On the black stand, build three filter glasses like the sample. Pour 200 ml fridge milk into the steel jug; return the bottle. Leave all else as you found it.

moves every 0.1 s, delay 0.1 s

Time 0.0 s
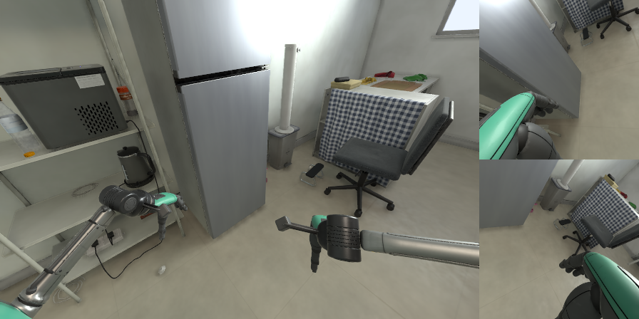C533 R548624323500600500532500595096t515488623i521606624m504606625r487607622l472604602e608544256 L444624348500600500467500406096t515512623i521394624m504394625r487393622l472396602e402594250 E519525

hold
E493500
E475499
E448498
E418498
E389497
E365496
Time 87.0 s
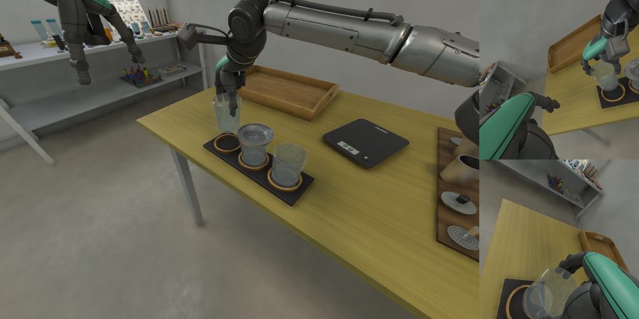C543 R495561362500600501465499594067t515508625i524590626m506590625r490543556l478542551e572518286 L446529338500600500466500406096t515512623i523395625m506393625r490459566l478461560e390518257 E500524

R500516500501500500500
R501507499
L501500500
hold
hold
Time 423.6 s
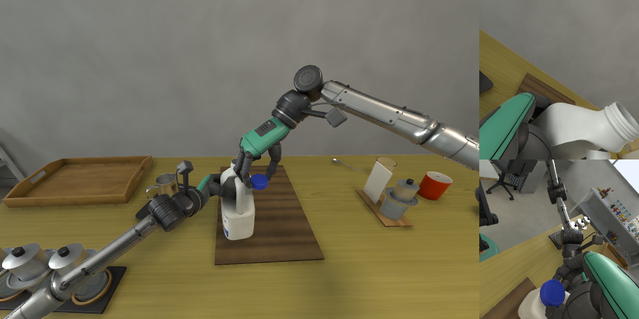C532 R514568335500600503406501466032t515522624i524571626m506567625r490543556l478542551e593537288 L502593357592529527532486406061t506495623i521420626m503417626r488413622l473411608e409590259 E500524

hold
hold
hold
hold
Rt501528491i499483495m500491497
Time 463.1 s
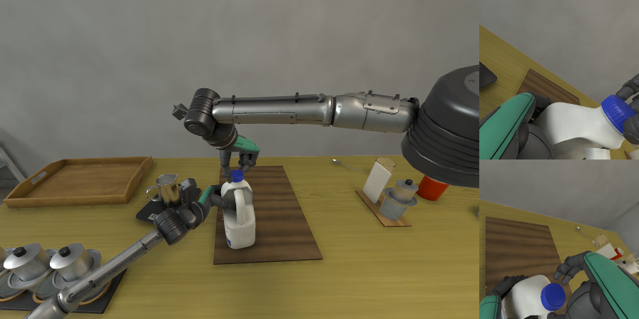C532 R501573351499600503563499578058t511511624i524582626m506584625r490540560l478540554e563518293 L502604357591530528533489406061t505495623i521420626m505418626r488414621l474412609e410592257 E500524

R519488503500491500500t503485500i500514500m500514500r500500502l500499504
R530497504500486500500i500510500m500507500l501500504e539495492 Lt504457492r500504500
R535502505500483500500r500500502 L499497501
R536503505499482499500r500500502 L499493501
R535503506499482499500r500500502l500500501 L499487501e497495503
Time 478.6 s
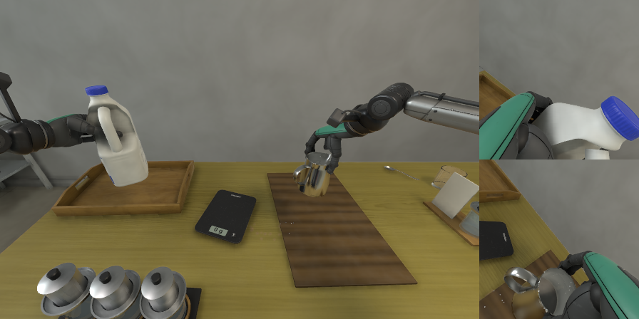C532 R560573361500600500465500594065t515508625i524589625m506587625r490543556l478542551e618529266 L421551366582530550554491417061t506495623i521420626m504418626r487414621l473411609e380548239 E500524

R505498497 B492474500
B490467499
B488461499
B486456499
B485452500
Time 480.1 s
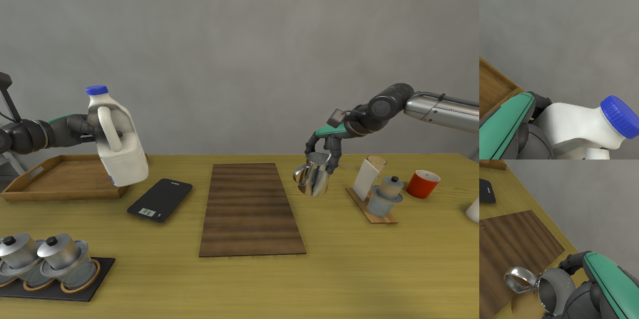C532 R560573361500600500465500594065t515508625i524589625m506587625r490543556l478542551e618529267 L421550366581530550554491417061t506495623i520420626m504418626r488414621l473411609e379548239 E500524

Lt510455491i500525494m501517495 B492474500
B494482500
B497489500
hold
hold
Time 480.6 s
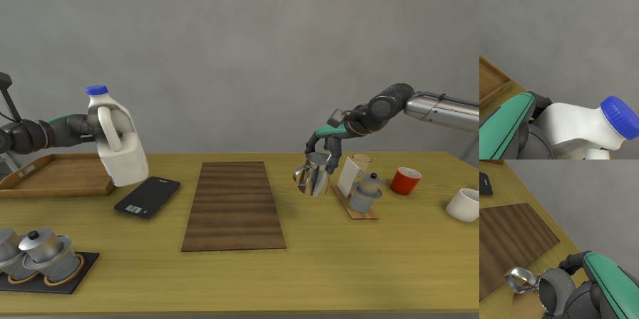C532 R560573361500600500465500594065t515508625i524589625m506587625r490543556l478542551e616529267 L421550366581530550554491417061t506495623i520420626m504418626r488414621l473411609e377548240 E500524

hold
hold
hold
hold
hold
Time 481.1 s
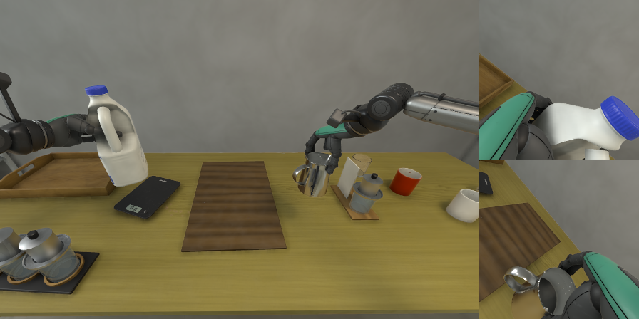C532 R560573361500600500465500594065t515508625i524589625m506587625r490543556l478542551e617529267 L420550366581530550554491417061t506495623i520420626m504418626r488414621l473411609e378548239 E500524

hold
R509496497500501500500
R520495496500502500500
R535493494500503500500
R546492493501504500500
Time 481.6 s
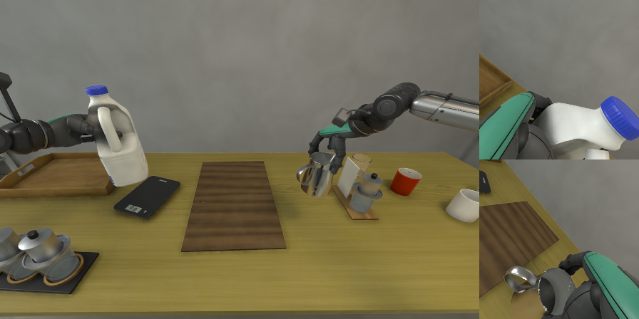C532 R566573360500600500467500594065t516508625i524589625m506587625r490543556l478542551e620530263 L421551366582530550554491417061t506495623i520420626m504418626r488414621l473411609e378548239 E500524

R552492493501505500500
R553492493500506500500t501531495m501486499
R553491493500506500500e511501480
R554491492500505500500e509500482
R554491492500505500500
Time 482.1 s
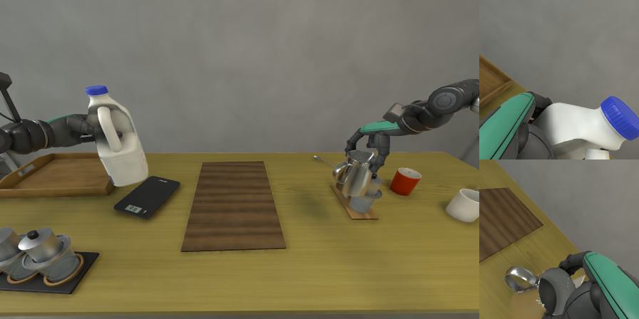C532 R593569357500600501476499597065t515508625i524589625m506587626r490543556l478542551e626532252 L421550366582530550554491416061t506495623i520420626m504418626r488414621l473411609e378548239 E500524

R554492492500506500500
R554492493500506499500
R554491493500505499500
R553491493500505500500
R553491493501505500500
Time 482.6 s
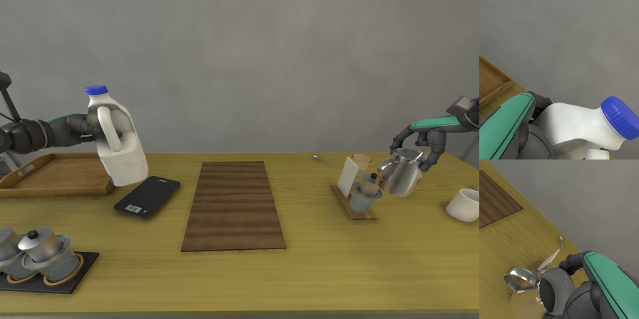C532 R622566354501600500486500599065t515508625i524589625m506587626r490543556l478542551e628533247 L421550366582530550554491417061t505495623i520420626m504418626r488414621l473411609e378548239 E500524

R553492492500506499500
R554491492500506499500e499496503
R553492493500505500500e498494507
R550495493501505500500e496495510
R538506494501504499500e498499508
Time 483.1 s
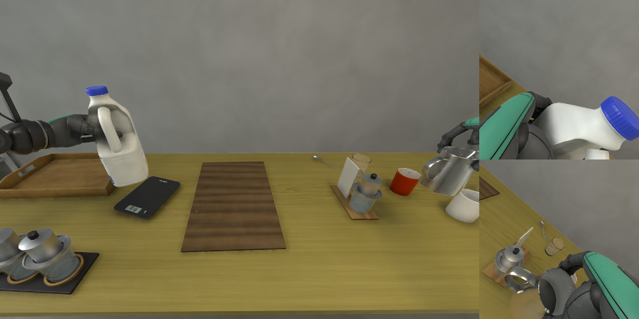C532 R648563352501600500495500600065t515508625i524589625m506587626r490543556l478542551e627532249 L420550366581530550554491417061t506495623i520420626m504418626r488414621l473411609e378548239 E500524

R525517496500503499500
R512526498
R504531498
R500532498
R500531498
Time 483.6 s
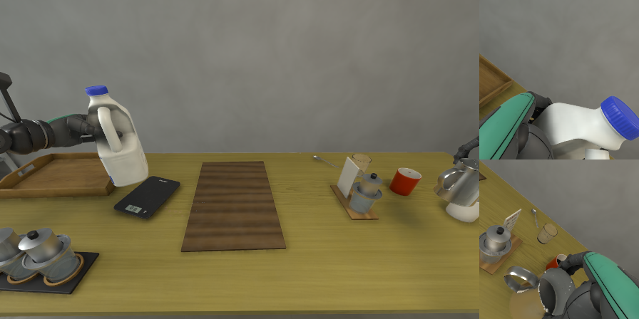C532 R660576351501600500499500600065t515508625i524589625m506587626r490543556l478542551e627536250 L421550366581530550554491417061t506495623i520420626m504418626r488414621l473411609e378548239 E500524

R500531498
R500531499
R500531499
R500531499
R500531498
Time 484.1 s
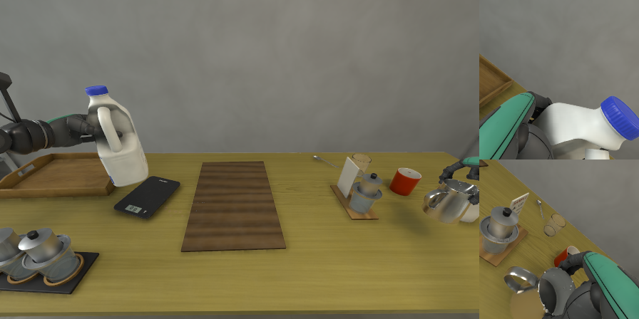C532 R660594351501600500499500600065t515508625i524589625m506587626r490543556l478542551e627541250 L421550366581530550554491417061t506495623i520420626m504418626r488414621l473411609e378548239 E500524

R500531498
R500530498e498506505
R500527498
R501517499
R500510499
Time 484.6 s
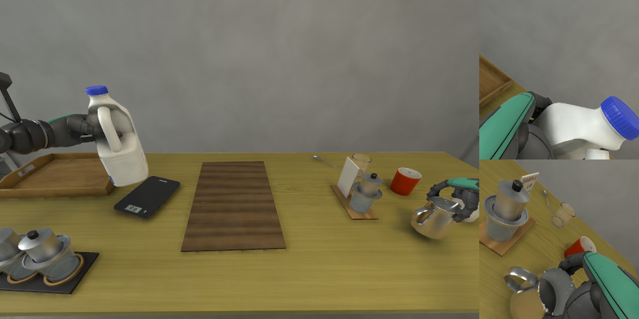C532 R660611350501600500499500600065t515508625i524589625m506587626r490543556l478542551e626545253 L421550366581530550554491417061t506495623i520420626m504418626r488414621l473411609e378548239 E500524

R500505499501500500500
R500505498
R501505498
R501506498
hold
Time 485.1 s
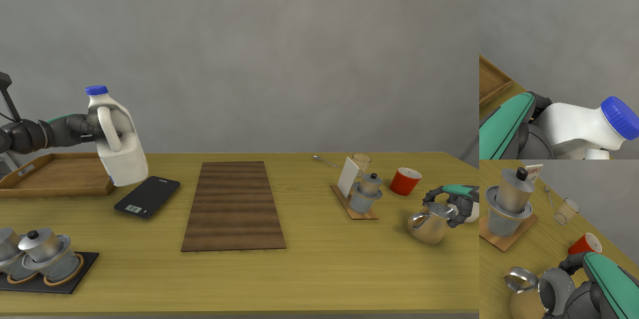C532 R660615351501600501499499600065t515508625i524589625m506587626r490543556l478542551e625546254 L421550366581530550554491417061t506495623i520420626m504418626r488414621l473411609e378548239 E500524

hold
hold
hold
R501503498t501524497i498486499m500489498 Lt509455492i501524495m500516496r499504500
Rt500508500i499495500m500496500
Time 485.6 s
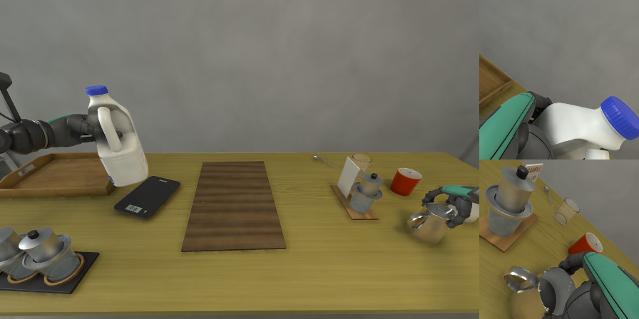C532 R660615351501600501499499600065t515508625i524589625m507587626r490543556l478542551e625546254 L421550366582530550554491417061t506495623i520420626m504418626r488414621l473411609e378548239 E500524

Rt500499500i500501500m500501500
Rt500498500i500501500m500501500
Rt500498500i500501500m500502500
Rt500498500i500501500m500502500
Rt500494500i500505501m500505500r500499501l500499501
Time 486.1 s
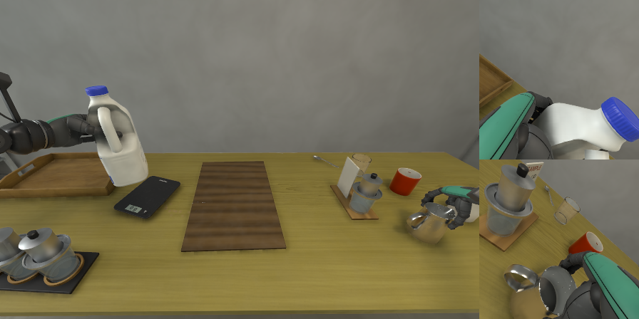C532 R660616351501600501499499600071t515506624i524592625m506590626r490543556l478542551e625547254 L421550366582530550554491417061t505495623i522421626m504418626r488414621l474411609e378548239 E500524

Rt500489500i499511500m500510500r500500503l501498503
Rt500488500i499511500m500510500r500499504l500498505
R500499499i499505499m500506499r500497504l500499503 Lt511455492
R500498499t500497500i500499500r500498506l500500502
R500491499i500497500l501500502
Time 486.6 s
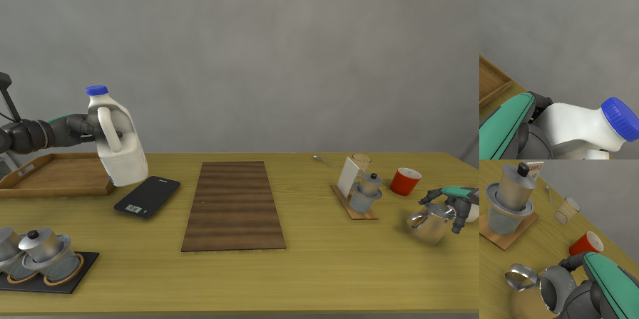C532 R660616351501600501499499600094t515492624i523602625m506600626r490541561l478539555e625546254 L421550366582530550554491417061t505495623i522421626m504418626r488414621l474411609e378548239 E500524

R499483499t500501500i501502499r500500504
R500474499i501504498
R500467499i501505498r500500502l500500502
R500461499r500500501
R499457499l500500502
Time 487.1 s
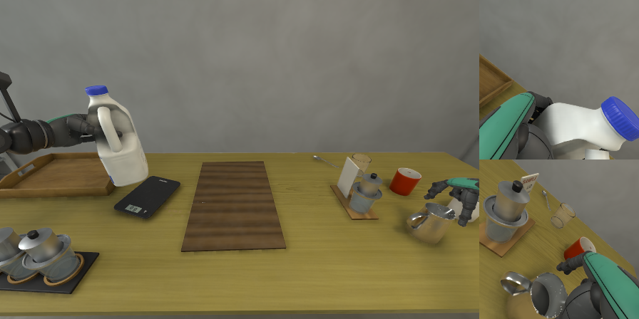C532 R660604351501600501499499600091t515493624i524598627m506600625r490540566l479539558e627542251 L421550366582530550554491417061t505495623i522421626m504418626r488414621l474411609e378548239 E500524

R495456499
R487458500500499500500
R471470501500497500500e504489491
R456482503500495500500
R448489504500494501500
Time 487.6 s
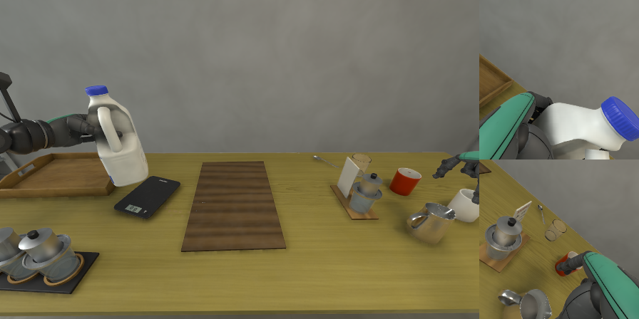C532 R651585352502600501497499600091t515493624i524598627m506600625r490540566l479539559e629537246 L421550366582530550554491416061t505495623i522421626m504418626r488414621l474411609e378548239 E500524

R447492504500494501500
R447492504500495501500
R447493504500495500500
R446493504500494500500
R446493504500494501500
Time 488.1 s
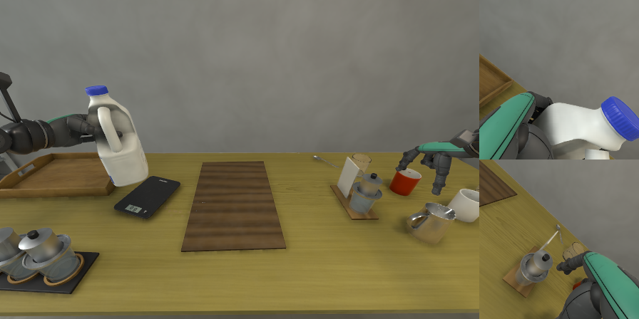C532 R622581354502600501487499599091t515493624i524598627m506600625r490540566l479539559e629537246 L421550366582530550554491417061t505495623i522421626m504418626r488414621l474411609e378548239 E500524

R446492504499494501500e496493511
R447492504499494501500
R447492504500495501500
R446493504500495501500
R447492504500494500500
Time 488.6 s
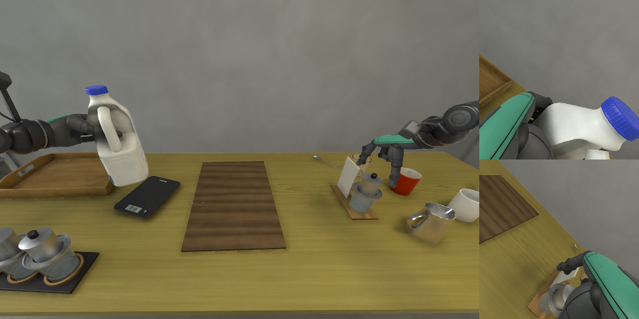C532 R593577357500600500477500597091t515493624i524598627m506600625r490540566l479539559e625534254 L421550366581530550554491417061t505495623i522421626m504418626r488414621l474411609e378548239 E500524

R447492504500494500500e488492522
R448493504500495501500e487491521
R452493504500495501500e485491522
R463494502500496500500
R475495500 Lt512455492i498524495r501504500l499503501
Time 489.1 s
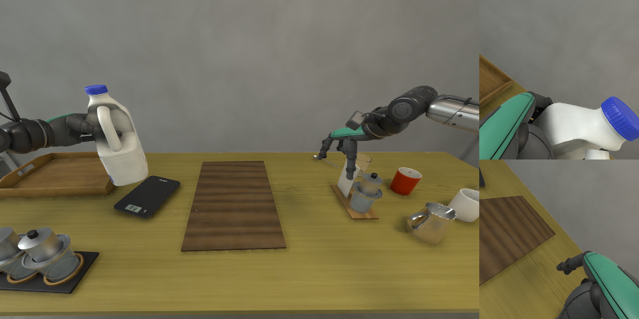C532 R565574360500600500467500594091t515493624i524598627m506600625r490540566l479539559e618530265 L421550366581530550554491417061t505495623i522421626m504418626r488414621l474411609e378548239 E500524

R488498499500499501500
hold
R501499499
R501499499501500500500
Lt510455492l502502500
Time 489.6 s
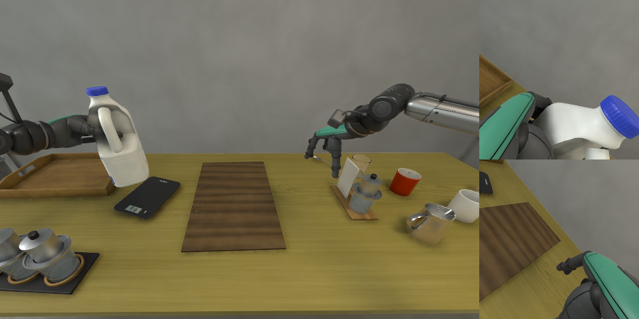C532 R561574360500600500466500594091t515493624i524598627m506600625r490540566l479539559e617530267 L421551367582530550554491417061t506495623i520420626m504418626r488415621l472412609e378548239 E500524

hold
hold
hold
hold
R502499499
